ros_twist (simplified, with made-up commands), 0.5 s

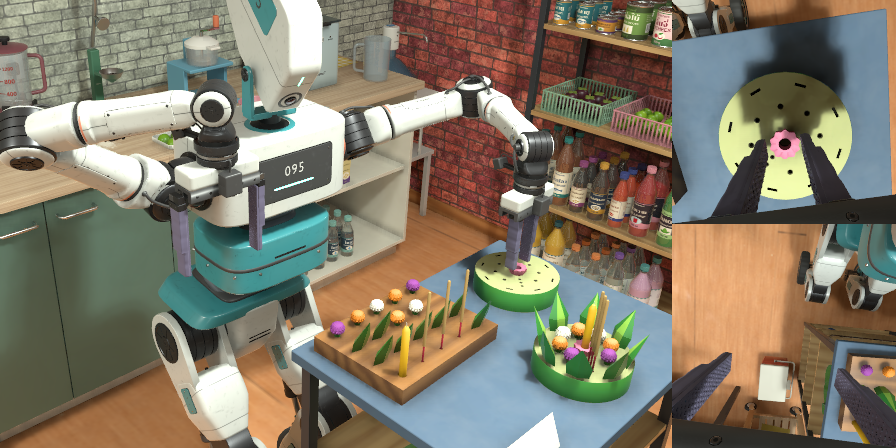R 303 -277 1107, 0 0 -100, 0 100 0, 128. L 434 388 918, 0 0 -100, -5 100 0, 41. Base. Camera 1262 -897 1752, -66 60 -46, 66 75 3

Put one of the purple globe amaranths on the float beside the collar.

right_twist: {linear: {x: 0.000, y: 0.000, z: 0.000}, angular: {x: 0.00, y: 0.00, z: 0.00}}
right_gripper: {position: 0.128}
left_twist: {linear: {x: -0.083, y: -0.200, z: 0.079}, angular: {x: -0.01, y: 0.00, z: 0.74}}
left_gripper: {position: 0.041}
cmd_vel: {linear: {x: 0.000, y: 0.000}, angular: {z: 0.000}}
